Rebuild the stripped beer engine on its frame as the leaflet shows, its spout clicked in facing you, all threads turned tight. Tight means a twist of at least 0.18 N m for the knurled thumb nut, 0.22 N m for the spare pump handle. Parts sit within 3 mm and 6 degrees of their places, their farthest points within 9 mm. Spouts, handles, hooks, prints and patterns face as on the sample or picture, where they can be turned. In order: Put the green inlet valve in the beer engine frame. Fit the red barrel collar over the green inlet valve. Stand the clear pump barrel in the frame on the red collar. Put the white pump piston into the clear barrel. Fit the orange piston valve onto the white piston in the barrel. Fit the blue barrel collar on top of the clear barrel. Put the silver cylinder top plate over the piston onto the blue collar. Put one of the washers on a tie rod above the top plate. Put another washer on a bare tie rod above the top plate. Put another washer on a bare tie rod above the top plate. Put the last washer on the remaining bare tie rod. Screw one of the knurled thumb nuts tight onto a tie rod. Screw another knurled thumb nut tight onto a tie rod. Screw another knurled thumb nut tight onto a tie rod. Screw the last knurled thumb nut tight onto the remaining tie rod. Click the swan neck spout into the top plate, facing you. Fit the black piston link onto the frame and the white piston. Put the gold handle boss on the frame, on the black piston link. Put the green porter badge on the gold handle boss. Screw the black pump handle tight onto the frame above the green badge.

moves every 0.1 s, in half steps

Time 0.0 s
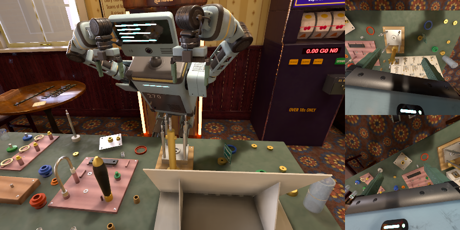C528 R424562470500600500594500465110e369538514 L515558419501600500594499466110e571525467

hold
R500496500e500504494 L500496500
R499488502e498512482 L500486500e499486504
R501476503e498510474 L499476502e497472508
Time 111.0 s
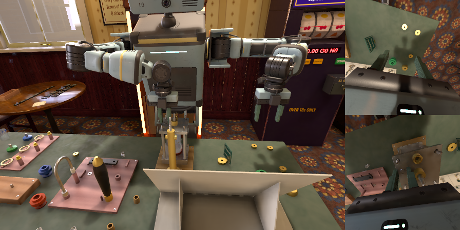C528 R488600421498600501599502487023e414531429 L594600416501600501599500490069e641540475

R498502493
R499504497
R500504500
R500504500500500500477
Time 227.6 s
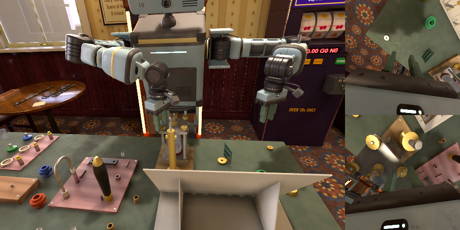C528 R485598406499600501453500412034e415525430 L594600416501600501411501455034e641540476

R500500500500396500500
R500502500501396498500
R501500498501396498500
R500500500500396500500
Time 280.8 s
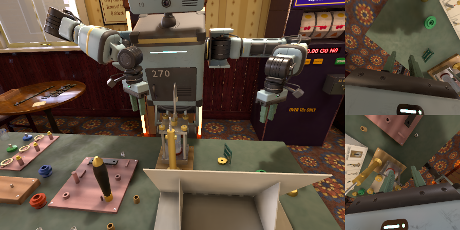C528 R460589419500600501436500577044e395504445 L594600416500600501410501456034e641540476

R418582480500544500500
R417584482500544500500
R417582482500546500500e449556512
R416580480499546502500e443578519
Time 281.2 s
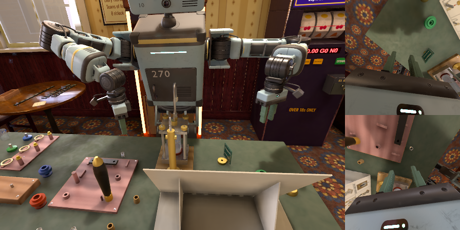C528 R441607415500600501466499594044e384514448 L594600416500600501410501456034e641541476

R416582480499546502500e444584523
R418580480500544500500e450578529
R419582485502542501500e462568525
R432564483499538502500e471548524
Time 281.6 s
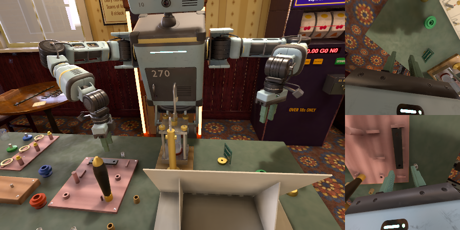C528 R425623411500600501495499600044e373532453 L594600416500600501410501455034e641540476

R447554488499530502500e478548520
R463536491498520499500
R478522497500512500500
R491508497
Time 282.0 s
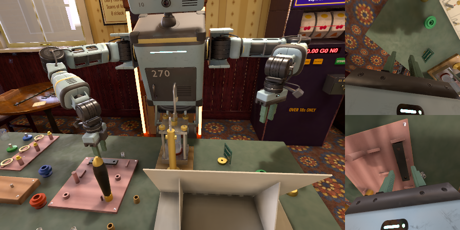C528 R417631409500600501512499599044e370539457 L594600416500600501410501455034e641540476

hold
hold
hold
R500510500
R499524502499500497500
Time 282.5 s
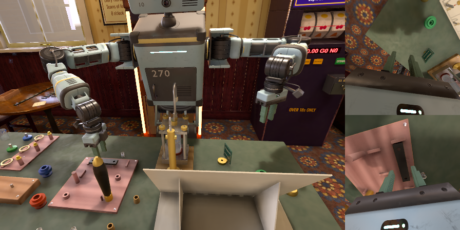C528 R416632409500600501512499599044e370539456 L594600416500600501410501455034e641540476

R499538502499500496500
R499544502
R502536501501500498500
R502524501
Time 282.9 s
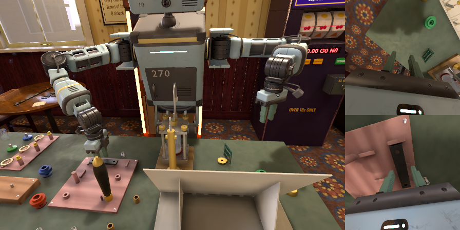C528 R416641409502600501512499599044e371544456 L594600416500600501410501456034e641540476

R500510500
hold
hold
R500500500500500500460
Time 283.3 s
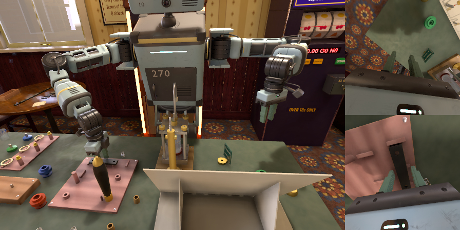C528 R416642409502600501512499599044e371545455 L594600416500600501410501456034e641540476

R500500500500500500460
R500500500500500500460
R500500500500500500472
hold
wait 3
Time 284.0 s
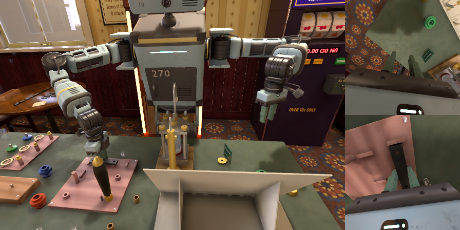C528 R416642409502600501512499599027e371545455 L594600416500600501410501455034e641540476

R503490499
R504478499500498500500
R513458498500492500500
R526442498500484500500
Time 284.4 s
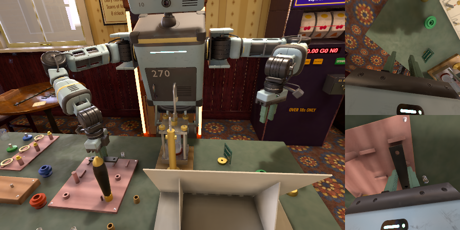C528 R418637409502600501509499600027e370543456 L594600416500600501410501456034e641540476

R550430496497472501500e514460484
R572426495499460502500e527458469
R584426495500454500500e538462462
R589428494500452500500
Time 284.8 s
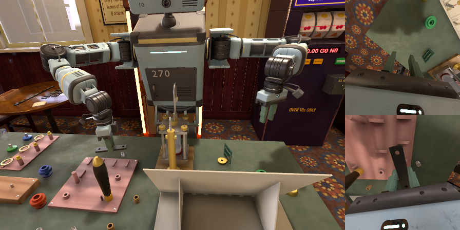C528 R432622408502600501482499598027e376534450 L594600416500600501410501455034e641540476

R591424493498450499500
R590428495500448500500
R589426494500450500500
R590426495500450500500
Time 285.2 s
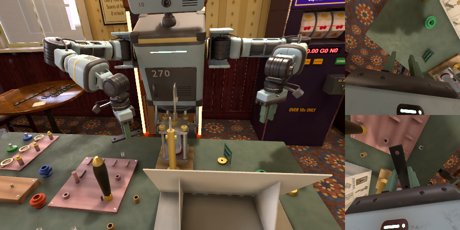C528 R452605407501600501446500584027e387527442 L594600416500600501410501455034e641540476

R590428495498450499500e566462468
R589426492498450499500
R589426494499450502500
R589428494499450502500
